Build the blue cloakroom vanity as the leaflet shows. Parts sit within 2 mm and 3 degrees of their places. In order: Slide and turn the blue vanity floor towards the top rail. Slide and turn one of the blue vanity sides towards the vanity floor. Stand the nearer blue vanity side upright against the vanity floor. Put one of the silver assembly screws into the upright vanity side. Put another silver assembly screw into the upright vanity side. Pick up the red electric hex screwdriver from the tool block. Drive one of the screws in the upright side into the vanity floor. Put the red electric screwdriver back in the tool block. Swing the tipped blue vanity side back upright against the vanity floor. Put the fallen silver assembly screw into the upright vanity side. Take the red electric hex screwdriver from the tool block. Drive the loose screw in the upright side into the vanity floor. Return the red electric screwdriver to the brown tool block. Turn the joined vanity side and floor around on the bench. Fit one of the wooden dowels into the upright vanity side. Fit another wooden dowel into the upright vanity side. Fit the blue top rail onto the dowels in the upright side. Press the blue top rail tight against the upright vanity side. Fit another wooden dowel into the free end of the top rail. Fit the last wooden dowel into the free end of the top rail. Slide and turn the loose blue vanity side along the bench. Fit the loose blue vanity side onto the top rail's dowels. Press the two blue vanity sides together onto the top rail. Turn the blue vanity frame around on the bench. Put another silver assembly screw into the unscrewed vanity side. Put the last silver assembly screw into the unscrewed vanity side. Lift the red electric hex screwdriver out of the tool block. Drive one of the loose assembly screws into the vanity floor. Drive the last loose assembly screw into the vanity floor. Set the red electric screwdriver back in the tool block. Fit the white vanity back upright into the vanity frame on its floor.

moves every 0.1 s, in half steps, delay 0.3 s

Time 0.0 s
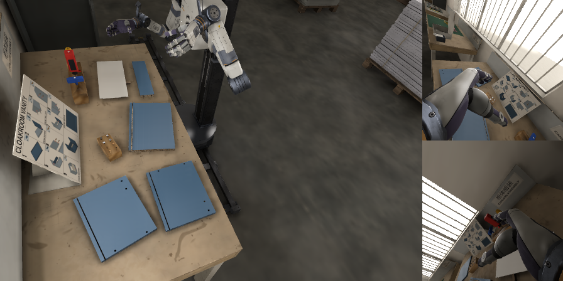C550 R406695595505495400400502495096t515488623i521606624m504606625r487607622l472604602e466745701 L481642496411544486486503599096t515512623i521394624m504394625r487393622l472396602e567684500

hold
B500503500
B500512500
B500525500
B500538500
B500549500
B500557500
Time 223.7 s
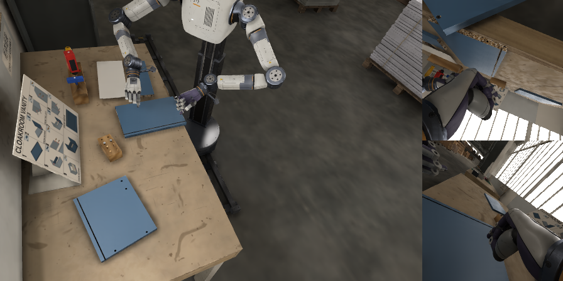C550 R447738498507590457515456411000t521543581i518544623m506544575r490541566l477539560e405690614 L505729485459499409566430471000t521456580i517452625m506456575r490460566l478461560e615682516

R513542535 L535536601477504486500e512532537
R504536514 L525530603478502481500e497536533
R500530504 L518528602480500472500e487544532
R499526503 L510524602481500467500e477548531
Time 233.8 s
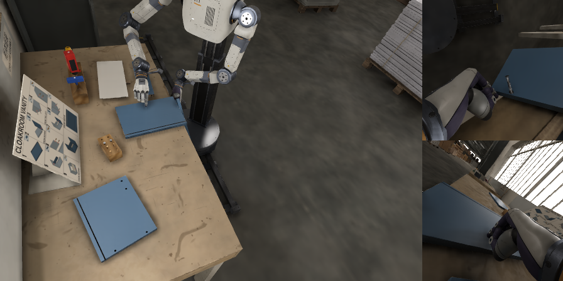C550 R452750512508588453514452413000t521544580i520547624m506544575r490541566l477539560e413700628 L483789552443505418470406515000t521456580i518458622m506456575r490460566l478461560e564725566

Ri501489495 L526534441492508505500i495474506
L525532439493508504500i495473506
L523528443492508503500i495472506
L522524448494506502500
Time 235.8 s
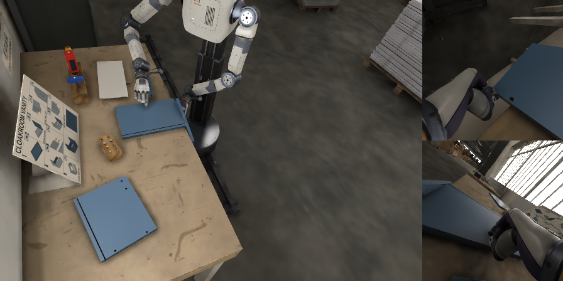C550 R453751512508588453515452414000t521544580i516553626m506544575r490541566l477539560e413701628 L491795537434490425480407530000t521457580i519461621m506456575r490460566l478461560e569724558

L502512489
L501508490502500499500
L499508491
L499508491502500499500i494463507
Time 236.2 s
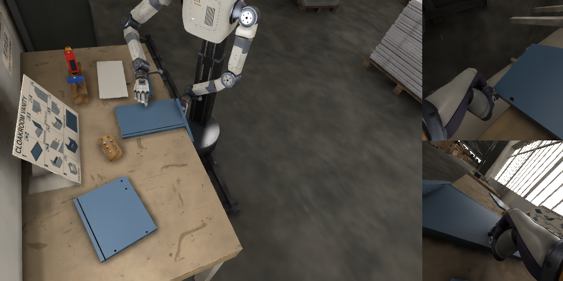C550 R453750511508588453515452413000t521544580i517550625m506544575r490541566l477539560e413701628 L490795537435490425480407530000t521457580i519461621m506456575r490460566l478461560e569724559

Ri509475488 L498508494i494463506
L498508494i494463506
Ri509474487 L498510494
L497512495502500499500i494464505
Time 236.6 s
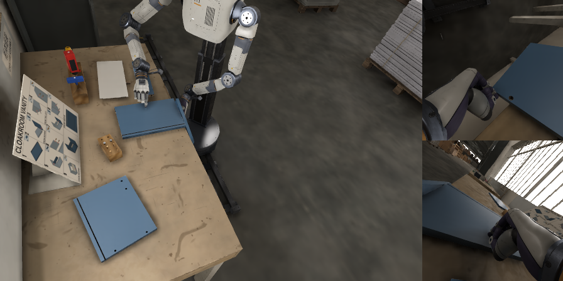C550 R453750511508588453515452413000t521544580i517550625m506544575r490541566l477539560e413701628 L490794538434489425481407530000t521456580i518457623m506456575r490460566l478461560e569724559

L497512495
L497512495
L497512495
Ri509473486
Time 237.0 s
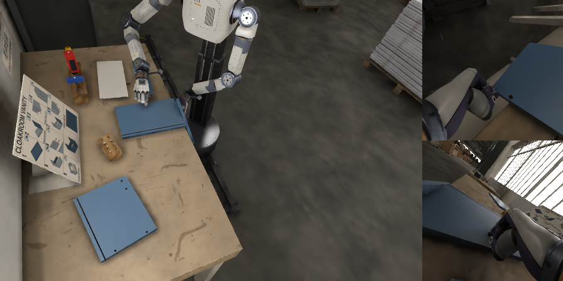C550 R453750511508588453515452413000t521544580i517550625m506544575r490541566l477539560e413701628 L490793538434489425481407531000t521456580i518456623m506456575r490460566l478461560e569724559

Ri510473486
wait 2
Ri510473485 L494506502507498496500
Ri510472485 L490500511510496494500
L486490519515494490500i495470502
L486480523516492488500i497484500
L483472532516492488500i498494499
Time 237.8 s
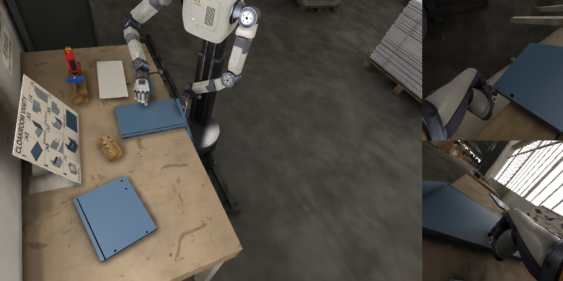C550 R453750511508588453514452414000t521544580i517549625m506544575r490541566l477539560e413701628 L489793540435493425479406528000t521456580i515437628m506456575r490460566l478461560e569724560

Ri510473485 L480472539514494489500i502518498
L479470537511494488500i503523497
L481472533508494490500i503519497
L482470531508496490500i501509498
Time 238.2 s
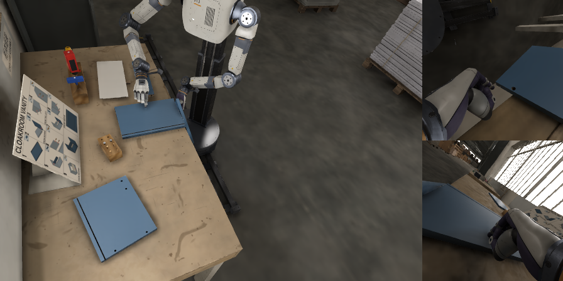C550 R453750511508588453514452413000t521544580i517549625m506544575r490541566l477539560e413701628 L487789546439506421470406517000t521456580i514432628m506456575r490460566l478461560e569724561

L483468530507496489500
L484472524505498490500
L489482516503498493500e486500504
L494492506502498496500i500499500
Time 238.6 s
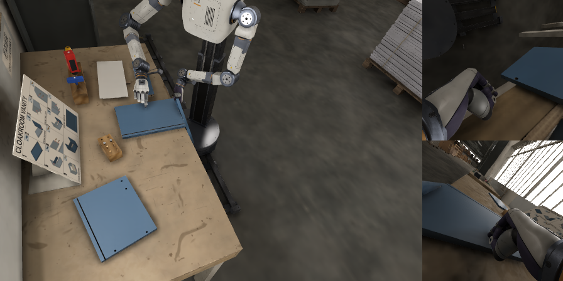C550 R453750511508588453514452413000t521544580i517548625m506544575r490541566l477539560e413701628 L484782553442515420463408510000t521456580i517452625m506456575r490460566l478461560e567725564

hold
L496502498
Li500498501
Li500498501
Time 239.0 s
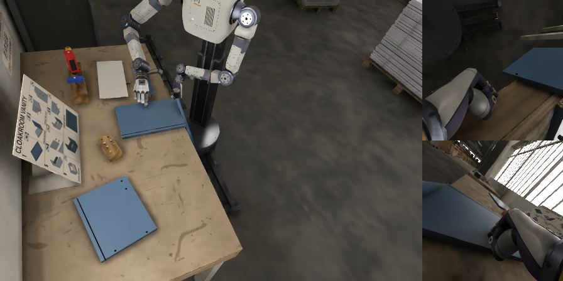C550 R453750511508588453514452413000t521544580i517548625m506544575r490541566l477539560e413701628 L483780556443518420460409508000t521456580i518454624m506456575r490460566l478461560e565725565

hold
hold
L497502499
hold
hold
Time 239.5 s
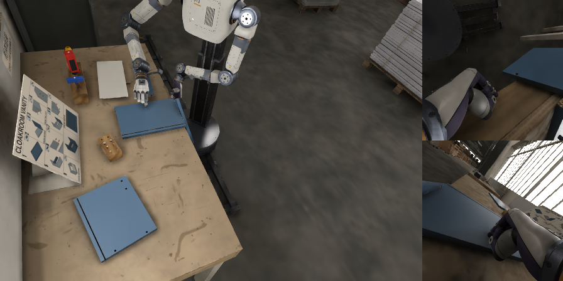C550 R453750511508588453514452413000t521544580i517548625m506544575r490541566l477539560e413701628 L483780556443518420460409508000t521456580i518452625m506456575r490460566l478461560e565725565

L496504498
hold
Ri509474485 L496502498
R493546511
R495540510
R495530508
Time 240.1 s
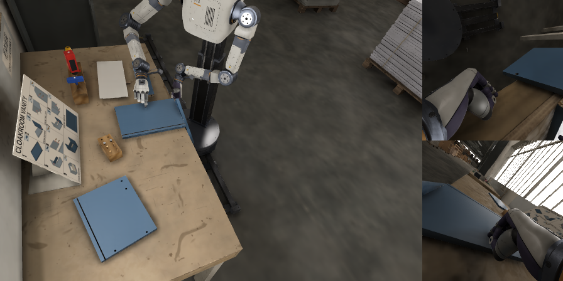C550 R453750511508588453514452413000t521544580i517548625m506544575r490541566l477539560e413701628 L482780556443518420460409508000t521456580i518452625m506456575r490460566l478461560e565725565

R498516504i509473485
R499500503i509475486
R501486502
R494474483501504502500i506489493
R480470453497514502500i499503502e504502469
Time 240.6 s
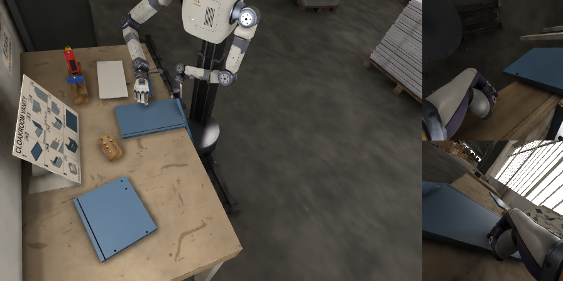C550 R453749511508589455514454412000t521543580i519537620m506544575r490541566l477539560e412700627 L482780556443518420460409508000t521456580i518452625m506456575r490460566l478461560e565725565

R467480429493522504500i497512506
R458488411493528507500i498513506
R451494403493530507500i499507503
R451496403494532506500i499504501
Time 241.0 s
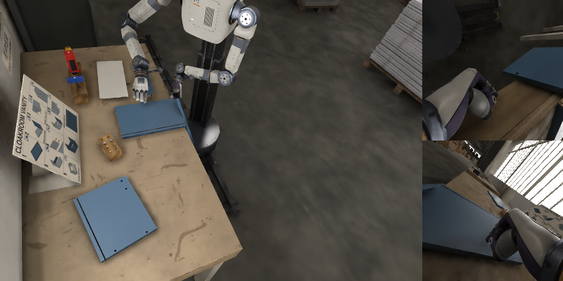C550 R450745505504589455509455411000t521542581i519536620m506544575r490541566l477539560e412700622 L482780556443518420460409508000t521456580i518452625m506456575r490460566l478461560e565725565

R447496406498532504500
R446496407502532503500e547506413
R444500415509528504500i500502501e530484410
R449506431522520500500i500502501e513464412
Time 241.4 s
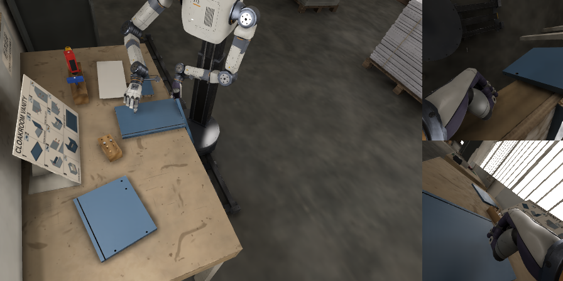C550 R440743486491587452493451413000t521544580i518546624m506544575r490541566l477539560e422706608 L482780556443518420460409508000t521456580i518452625m506456575r490460566l478461560e565725565

R458514441522512493500e507460422
R471520440510506486500
R485530450500502486500
R495534473
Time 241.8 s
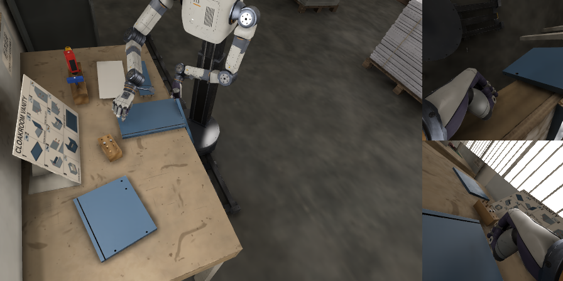C550 R429744471483591463479460411000t521544580i518547624m506544575r490541566l477539560e426701590 L482780556443518420460409508000t521456580i518452625m506456575r490460566l478461560e565725565

R498534494
R500524500
R500516500
hold
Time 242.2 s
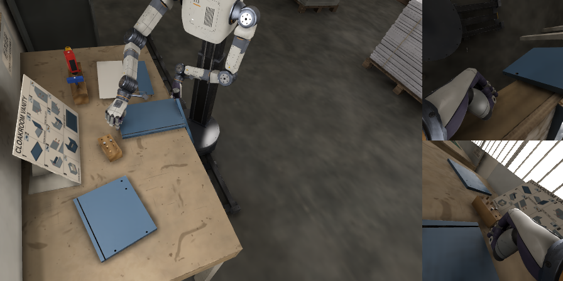C550 R426750463489593465474463411000t521544580i518547624m506544575r490541566l477539560e430699583 L482780556443518420460409508000t521456580i518452625m506456575r490460566l478461560e565725565

hold
hold
hold
L512500504
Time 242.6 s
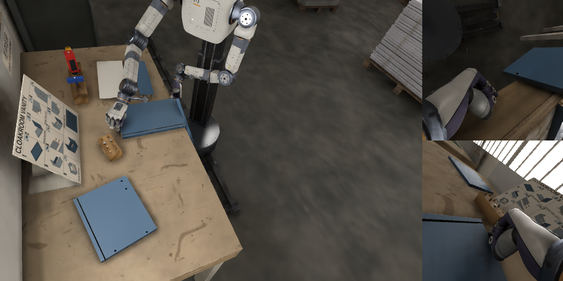C550 R426753463489593464474463411000t521544580i518547624m506544575r490541566l477539560e432700583 L482780556443518420460409508000t521456580i518452625m506456575r490460566l478461560e565725565

L525502510
L542506511498502501500
L553510502498506504500
L557524474494512506500
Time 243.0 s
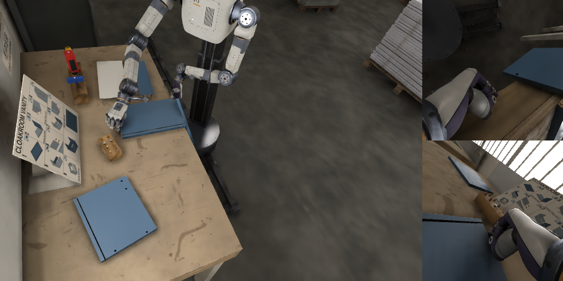C550 R426753463489593464474463411000t521544580i518547624m506544575r490541566l477539560e432700583 L484780557443518420459409508000t521456580i518452625m506456575r490460566l478461560e567725565

L555538444492518510500
L548548420489520512500
L549552412490522514500
L545554410493520511500
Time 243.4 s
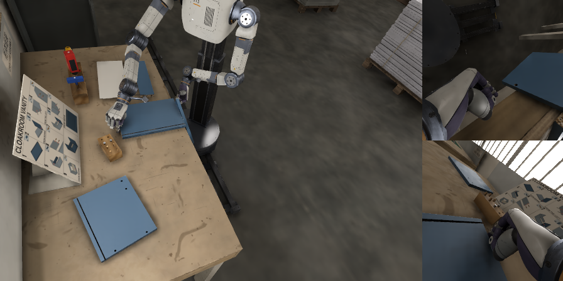C550 R426753463489593464475463411000t521544580i518547624m506544575r490541566l477539560e432700583 L495784552437513424464408514000t521456580i518452625m506456575r490460566l478461560e578724559

L545558410496520509500
L540558410500516504500
L540556410504512502500
L538552410506512498500
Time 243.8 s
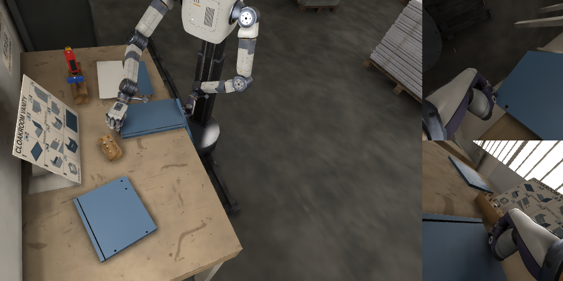C550 R426753463489593464474463411000t521544580i518547624m506544575r490541566l477539560e432700583 L503795535426503433475406524000t521456580i518452625m506456575r490460566l478461560e586720548

L539550404507512493500
L538544403505512490500e497478457
L538542403504512488500
L535538406504512488500
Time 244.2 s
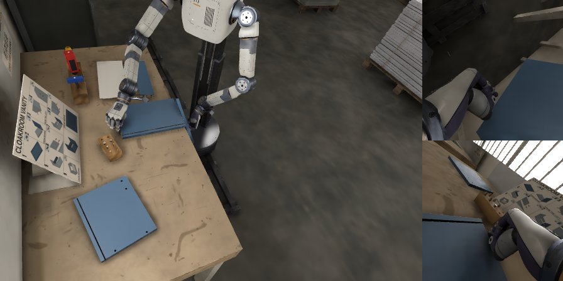C550 R426753463489593464474463411000t521544580i518547624m506544575r490541566l477539560e432700583 L510806517420505440476406523000t521456580i518452625m506456575r490460566l478461560e589716541

L530534412504512488500
L512522429504510491500
L492512446
L475504464501502497500
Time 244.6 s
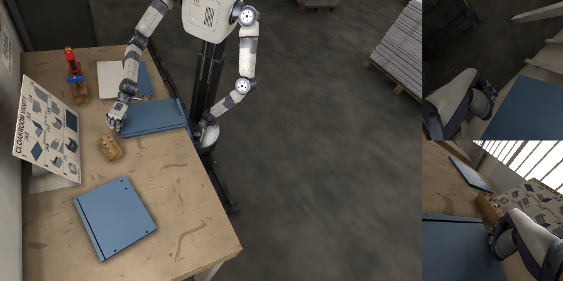C550 R426753463489593464474463411000t521544580i518547624m506544575r490541566l477539560e432700583 L517814498416513447471407523000t521456580i518452625m506456575r490460566l478461560e586713535

L466498476
L466494484
L476496489
L488500496
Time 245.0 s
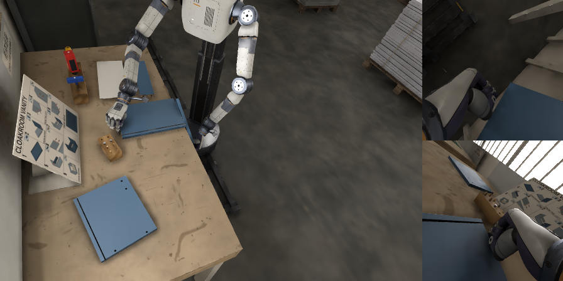C550 R426753463489593464474463411000t521544580i518547624m506544575r490541566l477539560e432700583 L513815489415516449469408523000t521456580i518452625m506456575r490460566l478461560e580713533

hold
L500500500
hold
hold
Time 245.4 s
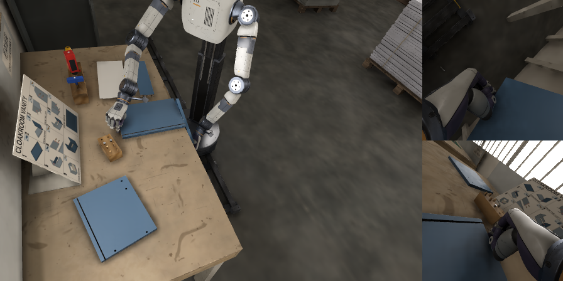C550 R426753463489593464475463411000t521544580i518547624m506544575r490541566l477539560e432700583 L510815488415516449469408523000t521456580i518452625m506456575r490460566l478461560e577713533

hold
hold
L503498501
L504498502
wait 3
R501500502
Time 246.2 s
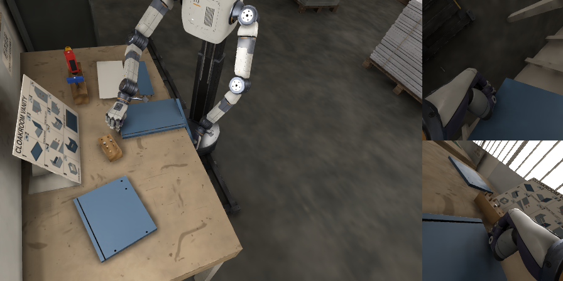C550 R426753463489593464474463411000t521544580i518547624m506544575r490541566l477539560e432700583 L511814488415516449469408523000t521456580i518452625m506456575r490460566l478461560e578713533

R504500502
R504500502
R506500501
R507500503 L501500502
R509500504 L503500501
R507500503 L506500501
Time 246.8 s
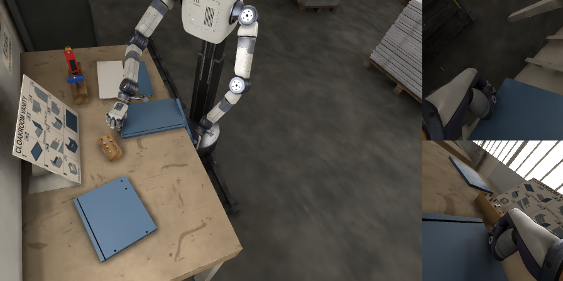C550 R427753463489593464474463411000t521544580i518547624m506544575r490541566l477539560e432700583 L511814488415516449469408523000t521456580i518452625m506456575r490460566l478461560e578713533

R508500502 L507498500
R509500504i499500500 L507498503
R509500504 L507500503
R508500505 L507500503i500502499
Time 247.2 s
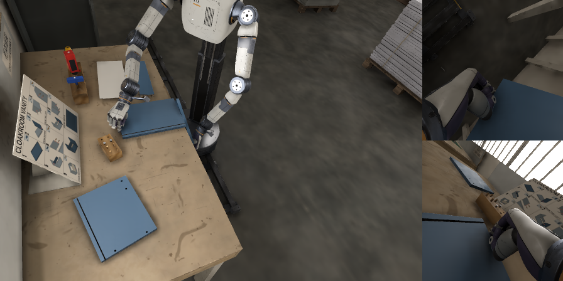C550 R428753464489593464474463411000t521544580i518548625m506544575r490541566l477539560e432701584 L511814489415516449469408523000t521456580i517451625m506456575r490460566l478461560e579713533

R509500504 L508500502
R509500504i500498499 L508500502
R509500504499500498500i500497499 L508500502i500503499
R508500505 L507498503i500504499
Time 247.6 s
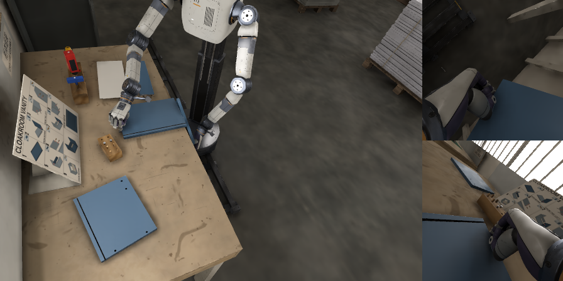C550 R430753464489593464474463411000t521544580i517550625m506544575r490541566l477539560e432702585 L513814489415516449469408523000t521456580i517451625m506456575r490460566l478461560e580713533

R507500503i500498499
R504500502i501495499 L503498501i500503499
Li500502499
Ri501495498
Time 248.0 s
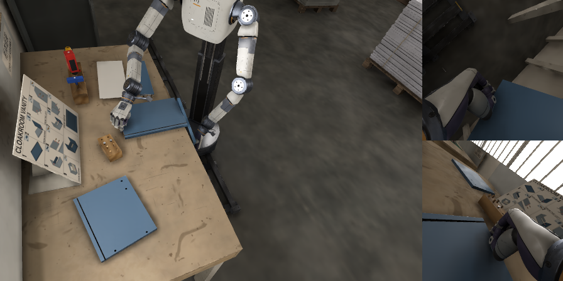C550 R431753465490593464474462411000t521544580i517551625m506544575r490541566l477539560e433702585 L514814490415516449469408523000t521456580i517452625m506456575r490460566l478461560e582713533

hold
Ri500498500
Ri499500500
Li499499500
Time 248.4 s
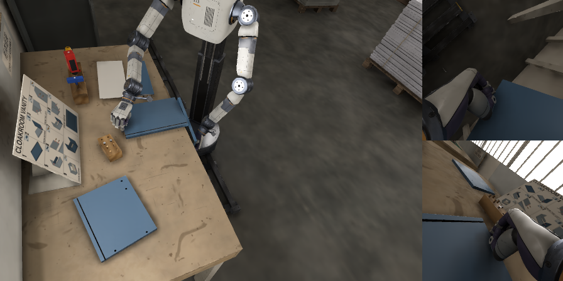C550 R431753465490593464474463411000t521544580i518547624m506544575r490541566l477539560e433702585 L514814490415516449469408523000t521456580i517454624m506456575r490460566l478461560e582713533

R500498500
Ri500502501
R498498501
Ri500500501 Li499498501
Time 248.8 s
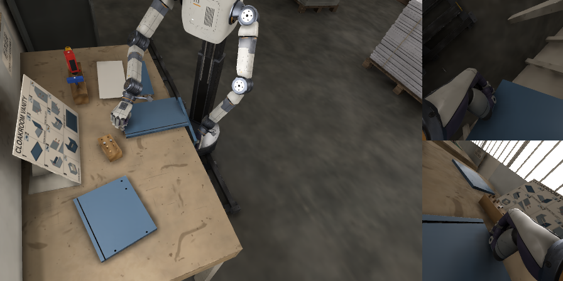C550 R431753465490593464474463411000t521544580i517547624m506544575r490541566l477539560e433702585 L514814490415516449469408523000t521456580i517454624m506456575r490460566l478461560e582713533

hold
hold
hold
hold
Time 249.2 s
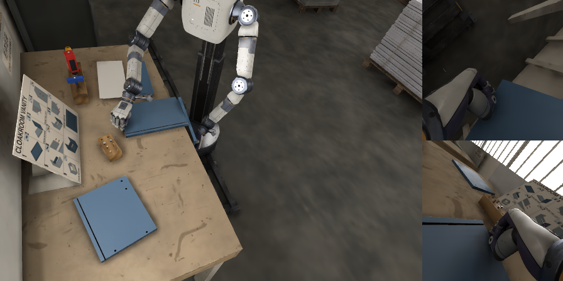C550 R431753465490593464474462411000t521544580i517548624m506544575r490541566l477539560e433702586 L514814490415516449469408523000t521456580i517452625m506456575r490460566l478461560e582713533

hold
hold
hold
hold
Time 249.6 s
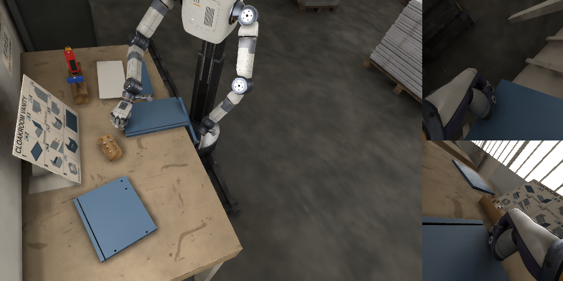C550 R431753465490593464474462411000t521544580i517548624m506544575r490541566l477539560e433702586 L514814490415516449469408523000t521456580i517452625m506456575r490460566l478461560e582713533

hold
hold
hold
hold
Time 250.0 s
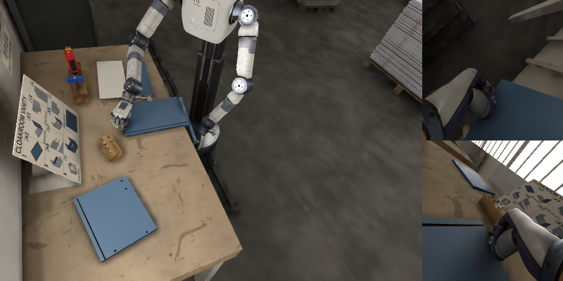C550 R431753465490593464474462411000t521544580i517548624m506544575r490541566l477539560e433702586 L514814490415516449469408523000t521456580i517452625m506456575r490460566l478461560e582713533

Li500501500
hold
Lt500500501
hold
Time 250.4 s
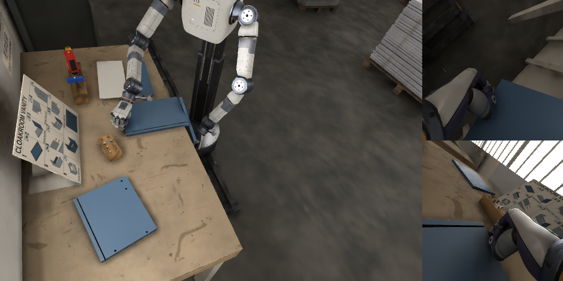C550 R431753465490593464474462411000t521544580i517548624m506544575r490541566l477539560e433702586 L514814490415516449469408523000t521456580i517451625m506456575r490460566l478461560e582713533

Lt500501501
hold
Li500502499
hold
Li500503499
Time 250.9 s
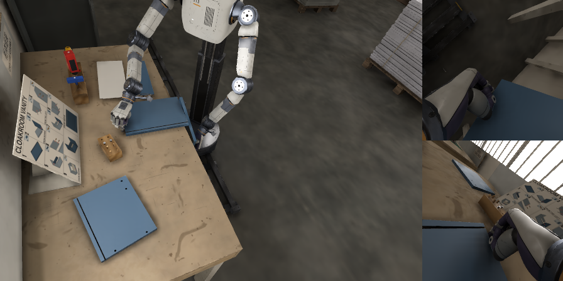C550 R431753465490593464474462411000t521544580i517548624m506544575r490541566l477539560e433702586 L514814490415516449469408523000t521455580i517451625m506456575r490460566l478461560e582713533

Li499500500
Li500501500
Li500503499
hold
